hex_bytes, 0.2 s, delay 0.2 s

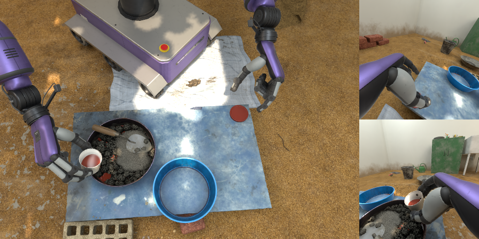R -354 1006 260, 66 71 -23, 0 -31 -95, 68, tips 26 33 218, 42 130 219, 11 125 219, -18 75 98, -39 74 89. L 305 986 544, -52 67 -53, -71 0 71, 77, tips 26 -11 218, 27 -153 219, 11 -76 130, -17 -70 116, -37 -68 104. Camera 1242, 1 91 41, 100 -1 0

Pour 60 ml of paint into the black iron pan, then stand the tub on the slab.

7F083A7EE84789D88AAF1800800800800800800800800800800800800800800800800800800800800800897800800800800800800800800800800800800800800800
